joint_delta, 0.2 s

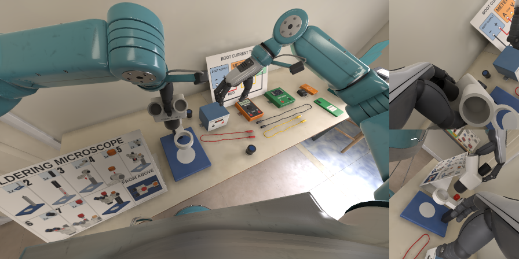R joints 73 50 -54 99 106 -85 -47, 456 -196 289, 0 0 -100, -5 100 0, 61, tips 15 9 124, 21 85 125, 4 85 125. L joints 100 18 -80 120 61 -106 98, 428 20 334, 0 0 -100, -100 -5 0, 52, tips 15 -13 125, 21 -80 126, 4 -80 125. Torso joints 324. Base. Camera 134 -12 609, 56 -9 -82, -16 -99 0

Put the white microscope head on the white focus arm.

R497500499500498503499501t500499500i500500500m500500500 L541418419484540493679485t501471494i499517497m500511497 T502 B500500500
